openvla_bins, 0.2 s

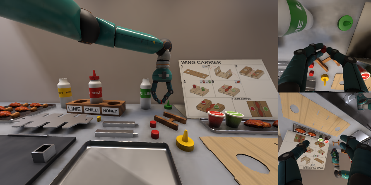R 421 -73 63, -23 80 55, -88 8 -48, 82, tips 0 -50 145, 12 49 147, -12 49 147. L 106 35 447, 0 98 19, 100 -1 2, 6, tips 0 13 145, 12 -11 146, -12 -10 146. Base. Head 37 11. Camera 189, 0 -98 -19

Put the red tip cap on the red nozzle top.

128 128 128 128 128 128 168 128 128 128 128 128 128 128 128 128 98 101 117 127 123 127 0 128 128 128 128 128 128 128 128 128 128 128 128 128 128
